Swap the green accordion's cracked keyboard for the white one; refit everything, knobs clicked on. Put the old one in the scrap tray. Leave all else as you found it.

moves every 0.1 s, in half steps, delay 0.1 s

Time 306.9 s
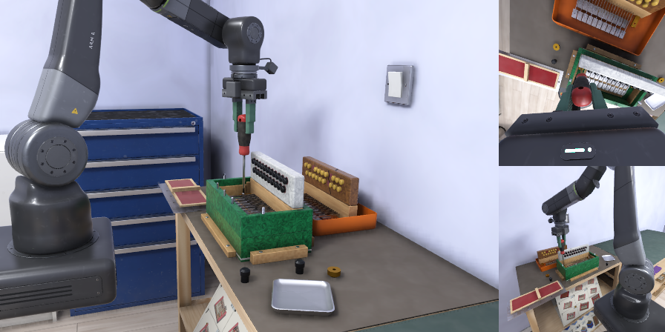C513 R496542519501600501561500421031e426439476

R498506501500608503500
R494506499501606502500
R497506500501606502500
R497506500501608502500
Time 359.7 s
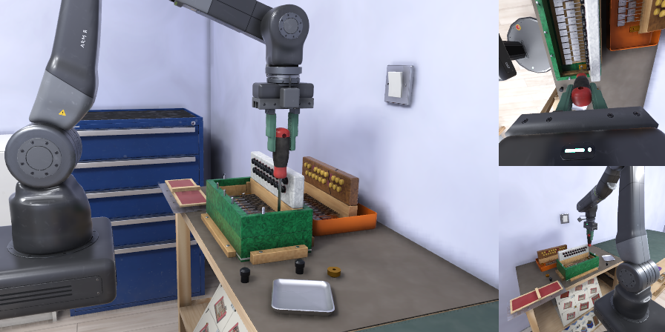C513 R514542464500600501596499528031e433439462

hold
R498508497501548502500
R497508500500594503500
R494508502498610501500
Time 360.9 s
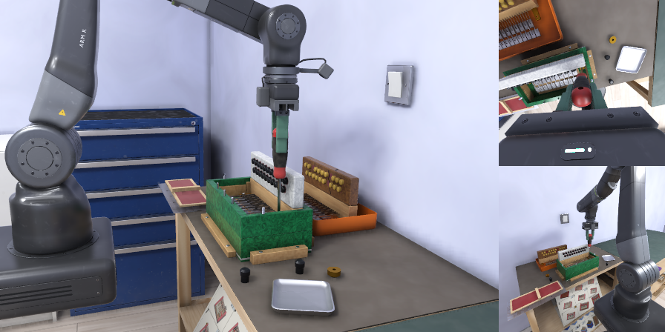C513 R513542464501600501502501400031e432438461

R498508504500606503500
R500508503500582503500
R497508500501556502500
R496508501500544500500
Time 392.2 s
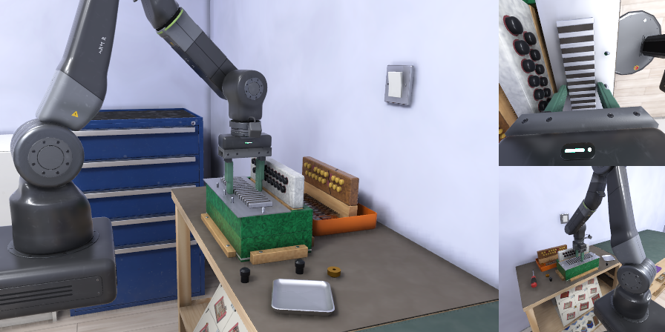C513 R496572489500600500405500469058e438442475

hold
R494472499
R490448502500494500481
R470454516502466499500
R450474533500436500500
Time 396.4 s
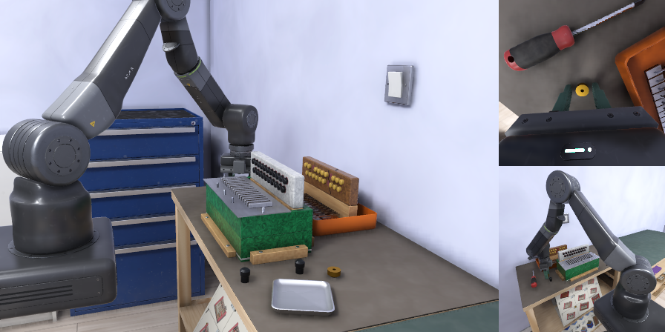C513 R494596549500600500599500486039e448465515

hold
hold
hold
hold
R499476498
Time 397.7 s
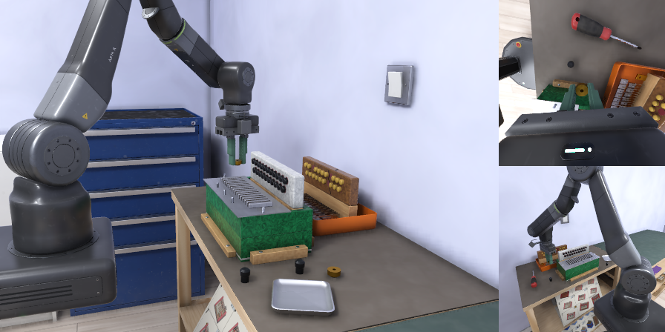C513 R492567542500600501584499554022e436449497

R483472463500414500500
R485484462500416500500
R483492458500416500500
R484498460500414500500
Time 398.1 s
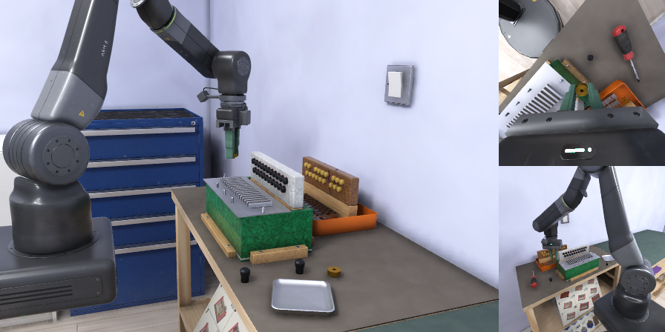C513 R488561532500600500527500596022e431444490

R483500463500414500500
R487502468500418500500
R489506474500428500500
R490518475500456500500
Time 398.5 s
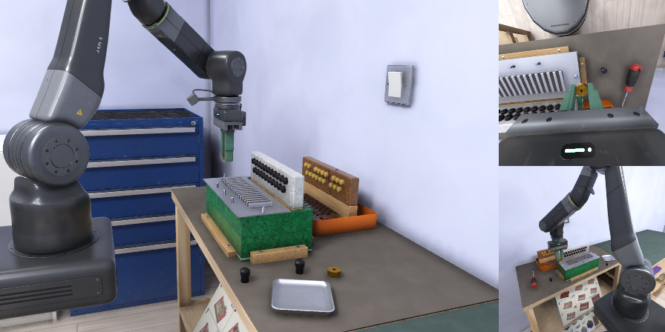C513 R485561525500600500464500593022e428442485

R489528478
R494518487
hold
R499498498
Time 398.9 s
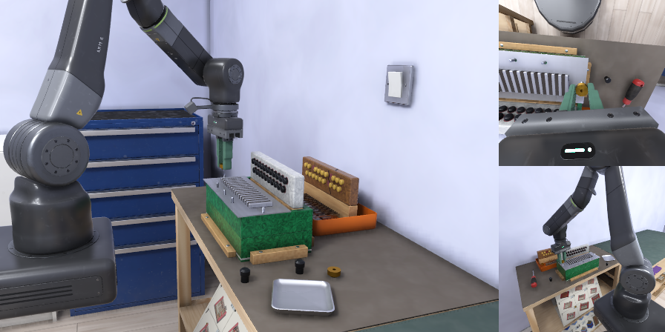C513 R484565521500600500453500588022e429442485

hold
R499500498
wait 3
R499500498
R499504498
R499508498
R499510498
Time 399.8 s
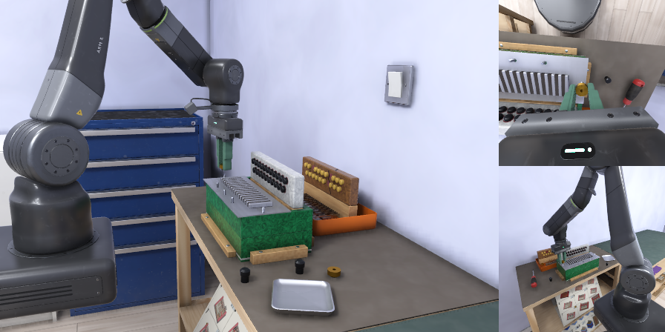C513 R484566521500600500453500588022e429442485

R499510498
R500508500
R500508500
R499508498
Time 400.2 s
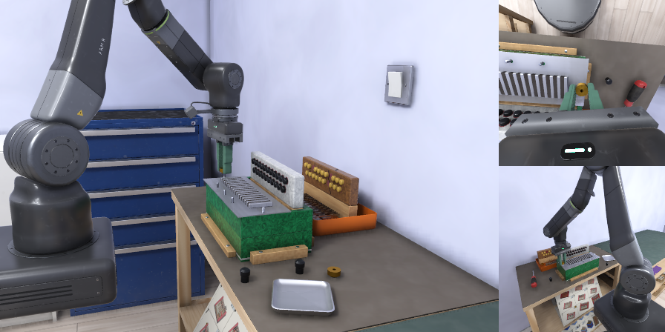C513 R484568521500600500453500588022e430443486

R498508497
R499508498
R499506498
R499502498
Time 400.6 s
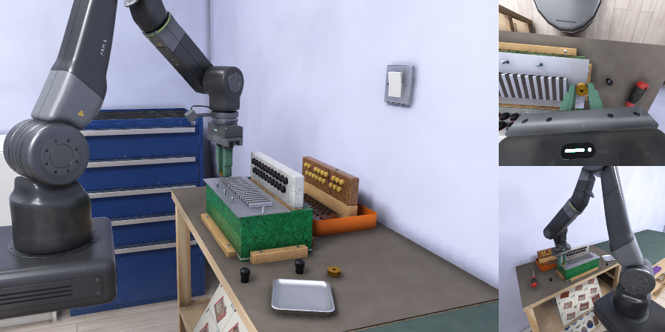C513 R484570521500600500453500588022e431443487

R499498498
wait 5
R499498498500546500500
R499498498500594500500
R499498498500612500500
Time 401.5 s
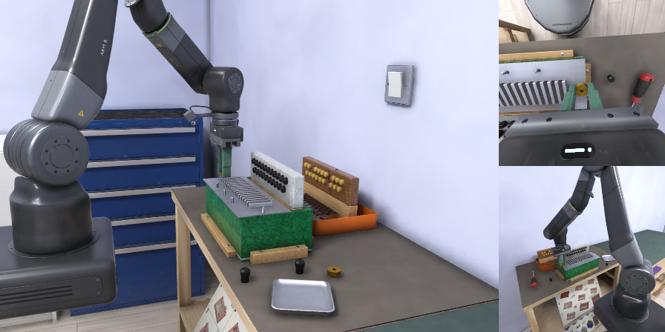C513 R484570522500600500466500594022e431443487

R499498498500612500500
R499498498500612500500
R499498498500614500500
R499498498500614500500
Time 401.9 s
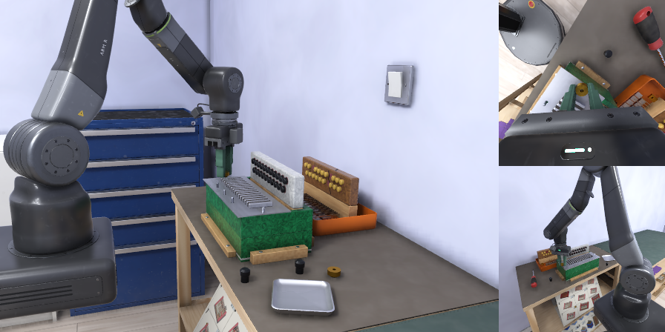C513 R484570522500600500557500582022e431443487

R499498498500612500500
R499498498500612500500
R499498498500614500500
R499498498500614500500
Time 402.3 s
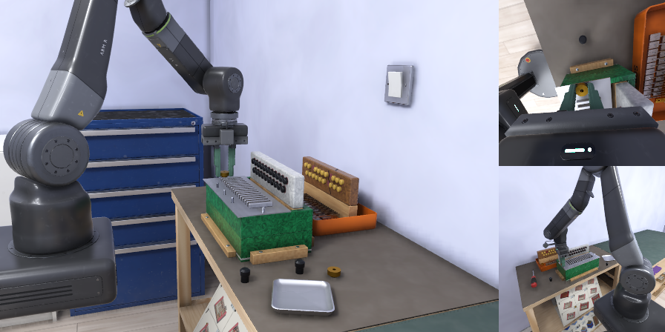C513 R484570522500600500600500510022e431443487

R499498498500614500500
R499498498500612500500
R499498498500612500500
R499498498500614500500
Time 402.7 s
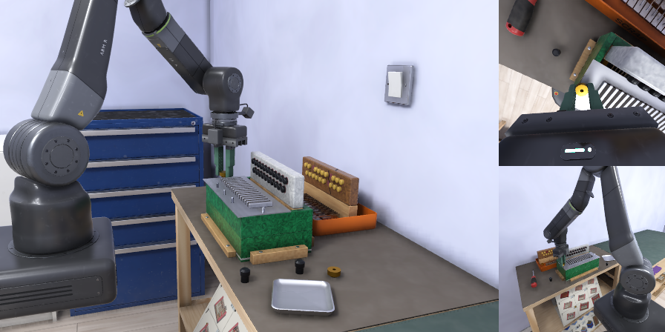C513 R484570522500600500572500431022e431443487

R499498498500614500500
R499498498500612500500
R499498498500612500500
R499498498500614500500
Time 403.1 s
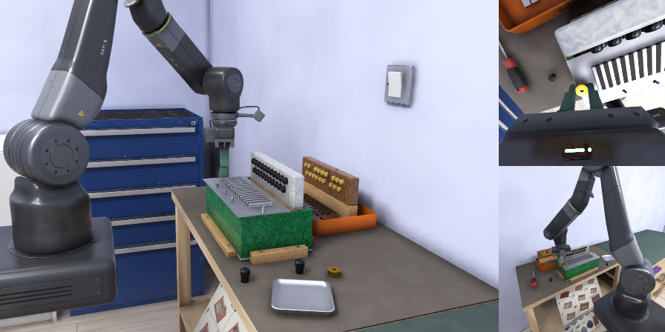C513 R484571522500600500495500400022e431443487

R499498498500614500500
R499498498500612500500
R499498498500612500500
R499498498500614500500
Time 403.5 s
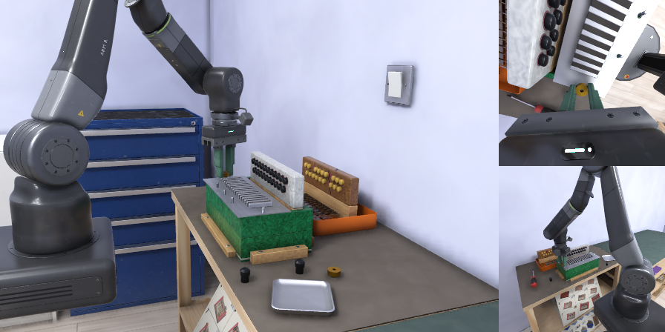C513 R484571521500600500421500439022e431443488

R499498498500614500500
R499498498500614500500
R499500498500606500510
R499498498500566500500
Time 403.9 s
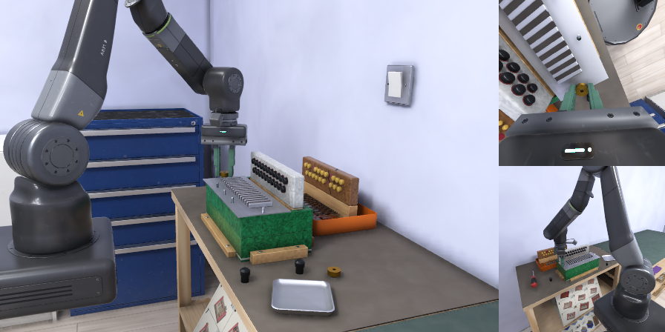C513 R484571521500600500402500520022e432443488

hold
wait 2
R499500498
hold
hold
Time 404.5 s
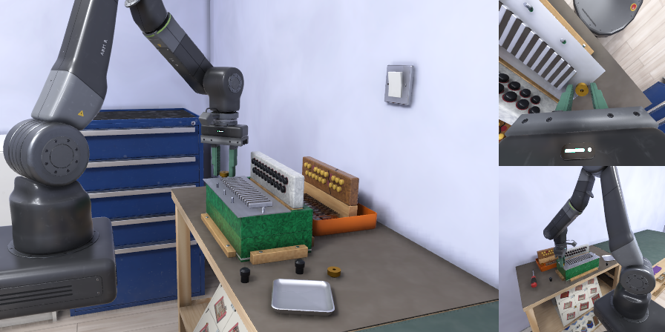C513 R484571521500600500408500538032e432443488

hold
R499498498502454499500
R499498498502406499500
R499498498500388500500
R499500498500386500500
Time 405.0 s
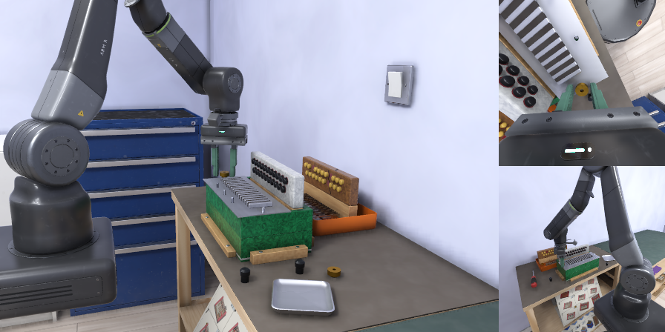C513 R484571521500600500401500515032e431443487

R499500498500386500500
R499498498500388500500
R499498498500388500500
R499500498500386500500
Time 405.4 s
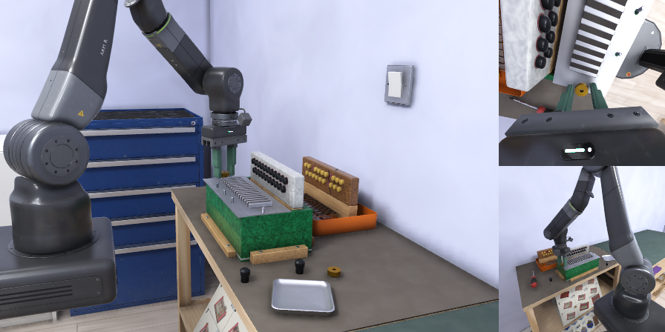C513 R484571521500600500424500435032e431443487

R499500498500386500500
R499498498500388500500
R499498498500388500500
R499498498500386500500
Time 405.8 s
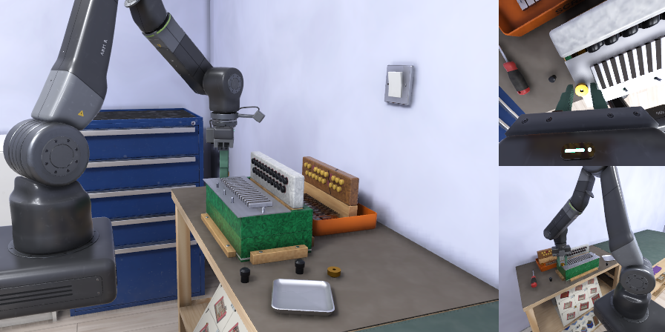C513 R484571521500600500500500400032e431443487

R500500500500386500500
R500500500500388500500
R499498498500388500500
R499498498500388500500
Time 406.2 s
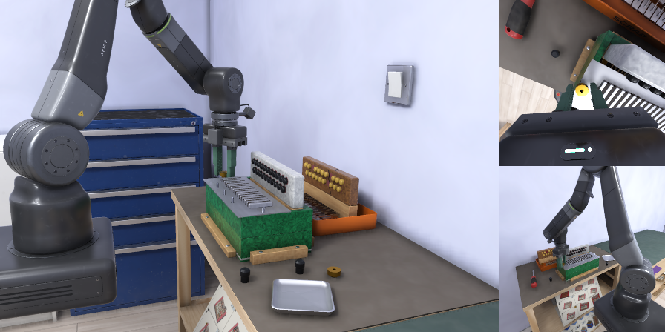C513 R484571522500600500576500435032e432443488

R499498498500386500500
R499500498500386500500
R499500498502388499500
R499500498502388499500
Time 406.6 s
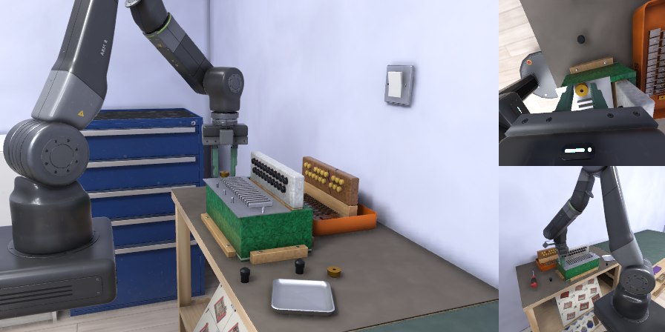C513 R484571522500600500596500526032e432443488

R499498498500386500500
R499498498500386500500
R499498498500388500500
R500498497500388500500
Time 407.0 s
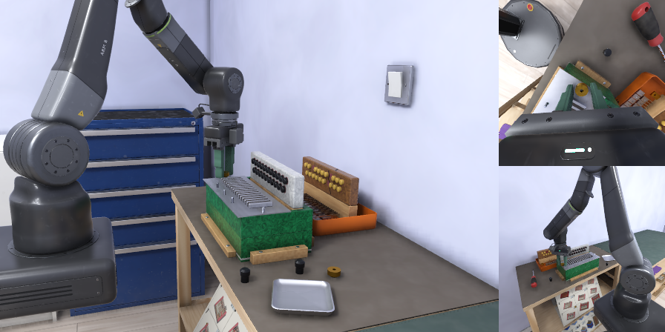C513 R484571522500600500543500590032e432443488

R499498498502386499500
R499500498502394499468
R499500498500436500500
R499500498500478500500
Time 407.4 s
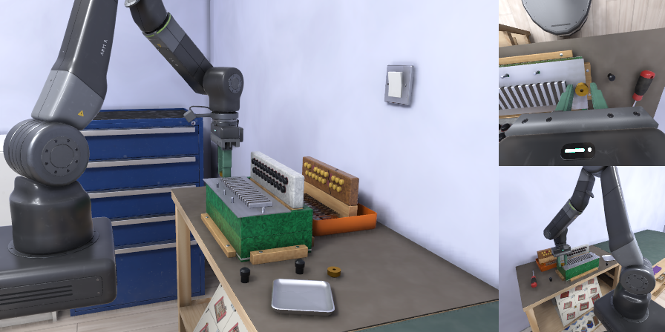C513 R484571522500600500470500595032e432443487

R499498498
hold
hold
R499498498500508500500
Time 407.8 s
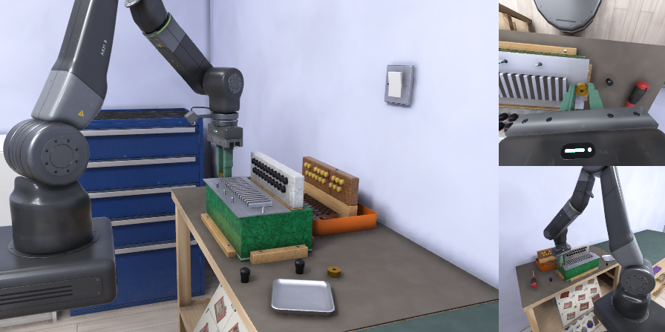C513 R484571522500600500452500588023e432443488

R499498498500548500500
R499498498500590500500
R499498498500610500500
R499498498500614500500
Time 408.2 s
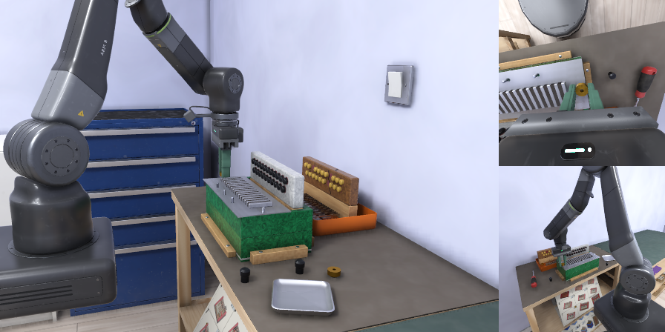C513 R484571522500600500476500597022e432443488

R499498498500614500500
R499498498500612500500
R499498498500612500500
R499498498500614500500
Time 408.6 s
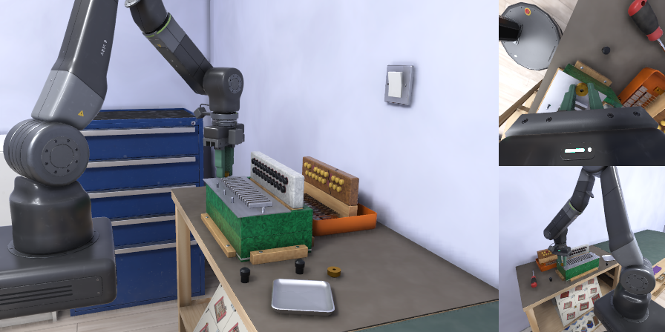C513 R484571521500600500566500575022e432443488

R499498498500614500500
R499498498500612500500
R499498498500612500500
R499498498500614500500
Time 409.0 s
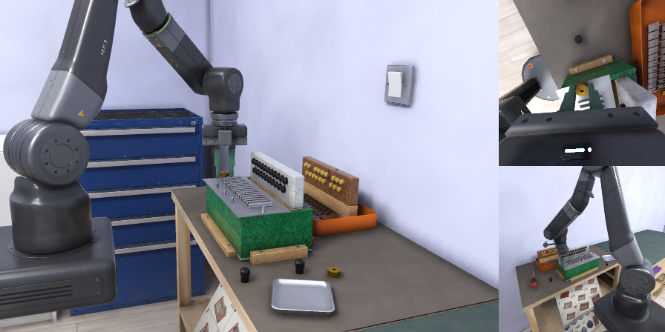C513 R484571521500600500600500499022e432443488

R499498498500614500500
R499498498500612500500
R499498498500612500500
R499498498500614500500
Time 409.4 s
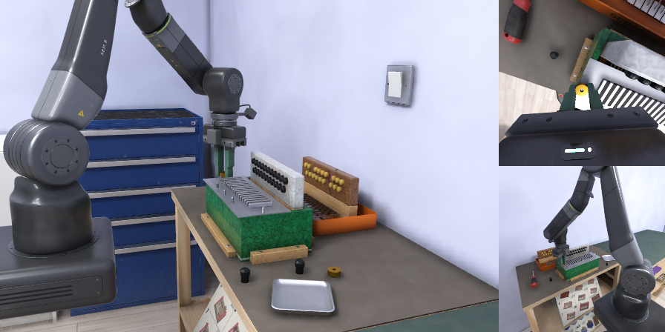C513 R484571521500600500564500423022e432443488

R499498498500614500500
R499498498500612500500
R499498498500612500500
R499498498500614500500
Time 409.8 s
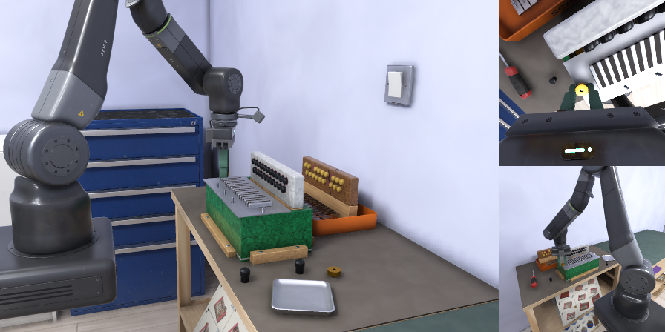C513 R484571522500600500484500401022e432443488

R499498498500614500500
R499498498500612500500
R499498498500612500500
R499498498500614500500
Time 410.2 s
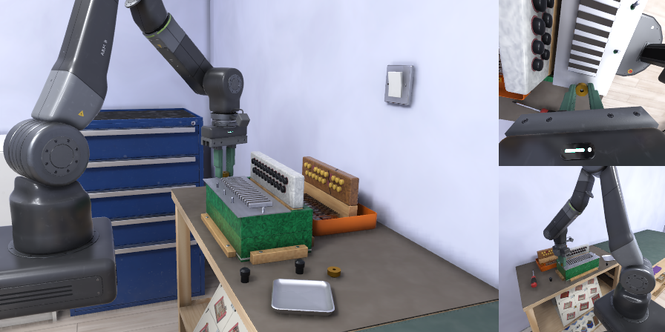C513 R484571522500600500414500448022e432443488

R499498498500614500500
R499498498500606500510
R499498498500566500500
hold
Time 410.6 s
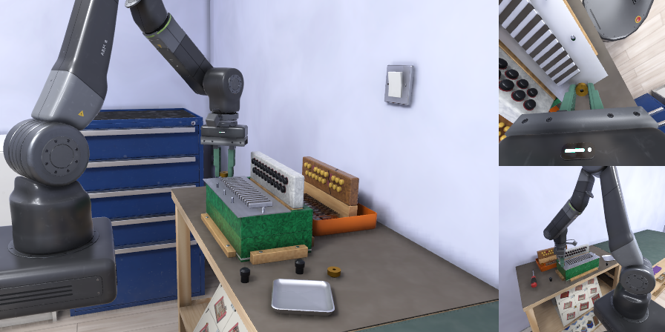C513 R484571522500600500402500520022e432443488

hold
R499498498500500500500
hold
hold
R499500498500452500500
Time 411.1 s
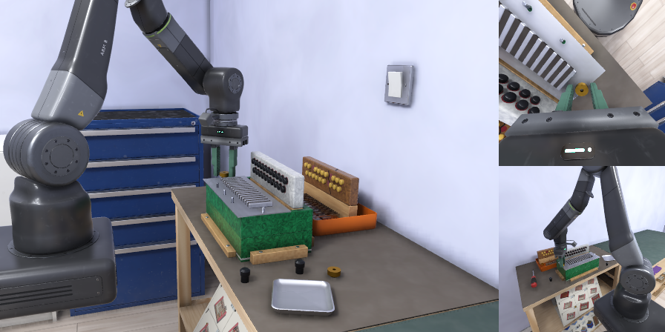C513 R484571522500600500408500539032e432443488

R499500498500404500500
R499500498500388500500
R499498498500386500500
R499498498500386500500
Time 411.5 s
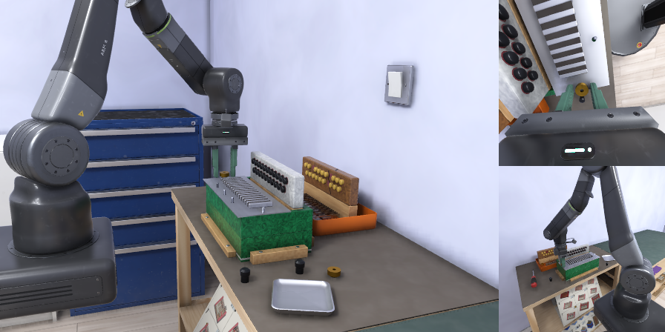C513 R484571522500600500404500472032e432443488

R499498498500388500500
R499500498500388500500
R499500498501386502500
R499498498501386502500
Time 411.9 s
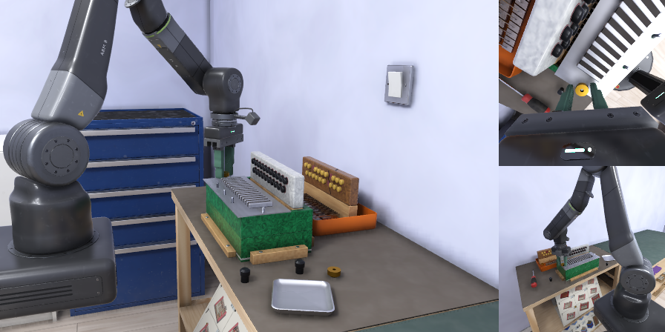C513 R484571522500600500459500409032e432443488

R500498497500388500500
R499498498502388499500
R499500498500386500500
R499500498500386500500
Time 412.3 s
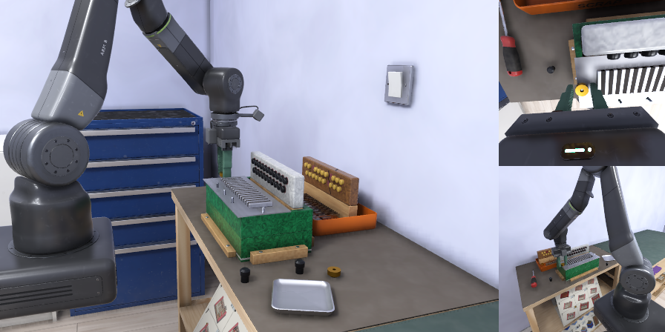C513 R484571522500600500542500409032e432443488

R499498498500388500500
R499498498500388500500
R499498498500388500500
R499500498502388499500
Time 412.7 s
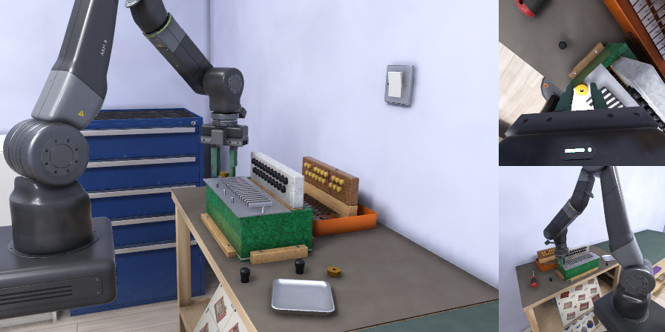C513 R484571521500600500596500473032e432443488

R499500498502386499500
R499498498500386500500
R499498498500388500500
R499500498500388500500
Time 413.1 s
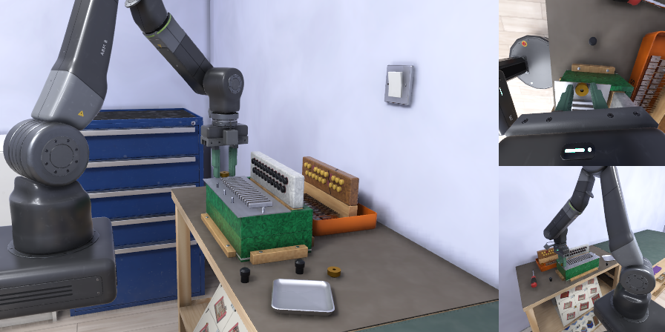C513 R484571522500600500583500555032e432443488

R499500498500386500500
R500498500502386499500
R499498498502388499500
R499498498500388500500
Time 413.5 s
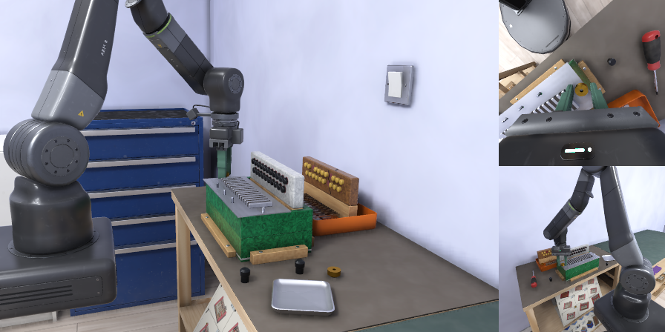C513 R484571522500600500512500599032e432443488

R499498498500394500468
R499500498502434499500
R499500498502478499500
hold
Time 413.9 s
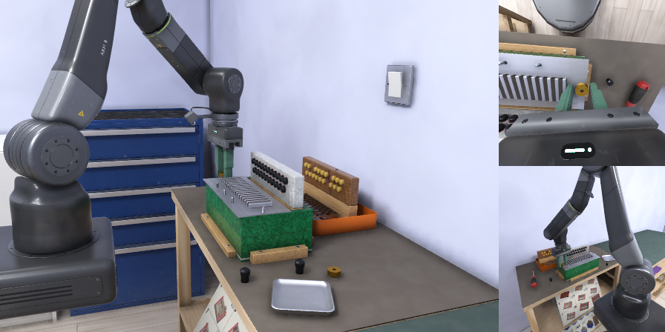C513 R484571522500600500454500589032e432443488

R499498498
hold
R499498498500508500500
R499498498500548500500
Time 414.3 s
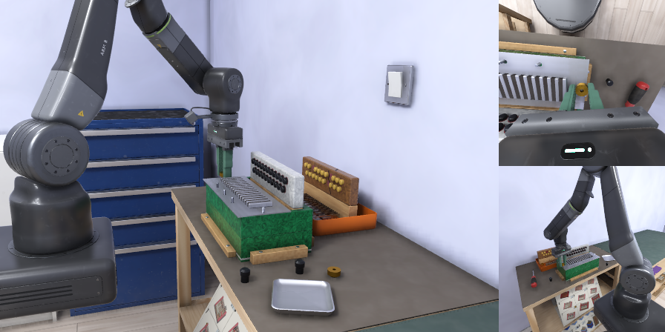C513 R484571522500600501453500588023e432443488

R499498498500590500500
R499498498500610500500
R499498498500612500500
R499498498500612500500
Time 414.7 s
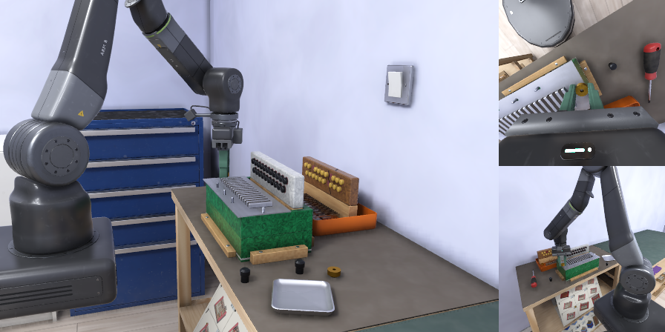C513 R484571522500600500519500598022e432443488

R499498498500614500500
R499498498500614500500
R499498498500612500500
R499498498501612502500
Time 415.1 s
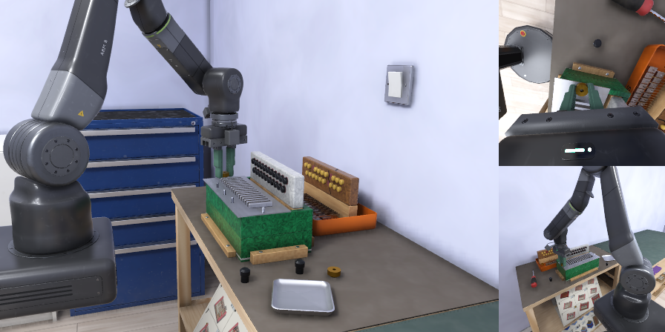C513 R484571522500600500587500550022e432443488

R499498498501614502500
R499498498500614500500
R499498498500614500500
R499498498500612500500
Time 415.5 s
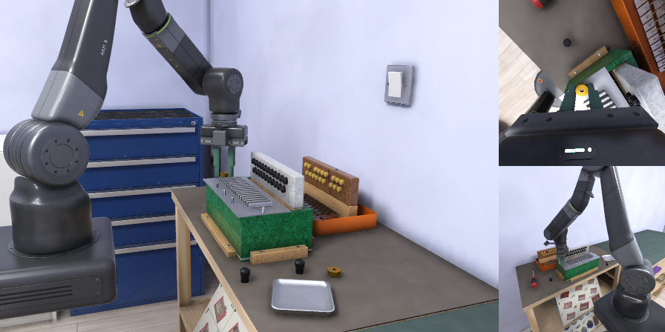C513 R484571522500600500594500467022e432443488

R499498498500612500500
R499498498501614502500
R499498498501614502500
R499498498500612500500
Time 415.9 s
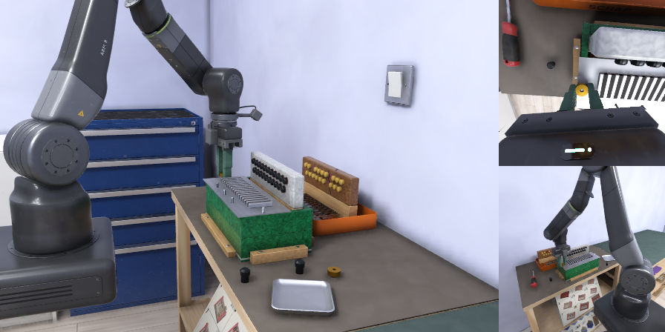C513 R484571522500600500536500407022e432443488

R499498498500612500500
R499498498500614500500
R499498498500614500500
R499498498500614500500
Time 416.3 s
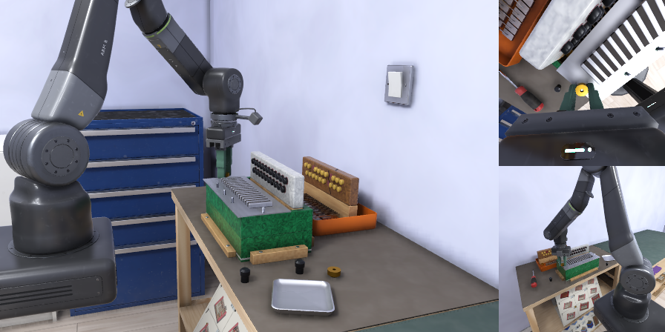C513 R484571522500600500463500407022e432443488

R499498498500612500500
R499498498500612500500
R499498498500614500500
R499498498500614500500
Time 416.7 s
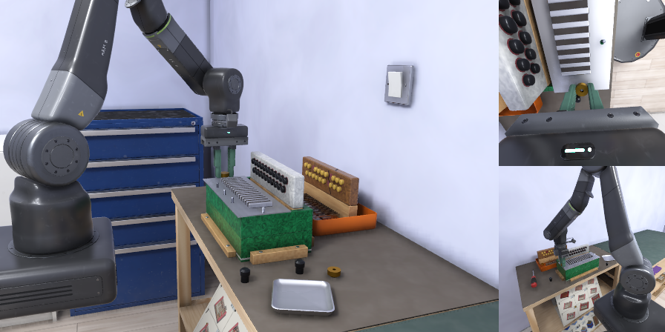C513 R484571522500600500405500468022e432443488

R499498498500606500510
R499498498500566500500
hold
hold
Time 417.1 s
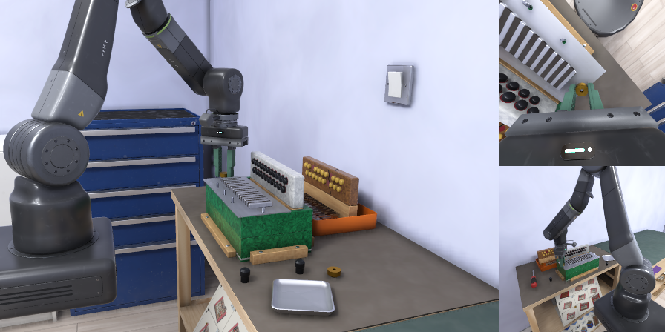C513 R484571522500600500408500539022e432443488

hold
hold
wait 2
R499500498500452500500
R499500498500404500500
